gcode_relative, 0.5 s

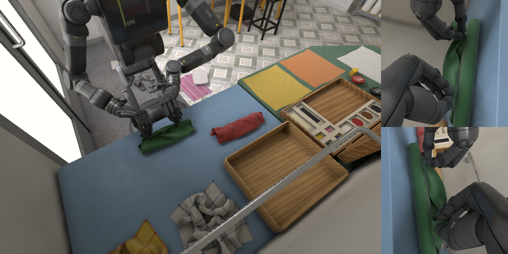R 482 -195 48, 77 0 -64, 37 82 44, 0, tips 16 43 122, 21 56 125, 4 55 124, -12 52 121, -27 54 109. L 483 -60 48, 76 0 -65, -37 82 -44, 0, tips 16 -43 121, 21 -55 124, 4 -56 124, -13 -54 121, -28 -56 109. Base. Camera 926 -244 663, -50 28 -82, 52 85 -2

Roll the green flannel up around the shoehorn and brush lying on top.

T1 G91 G1 X-13.6 Y-1.8 Z-10.4 A-0.2 B-1.2 C0.3 S0.0
T2 G91 G1 X-13.2 Y1.0 Z-10.9 A-0.2 B-1.7 C0.0 S0.0
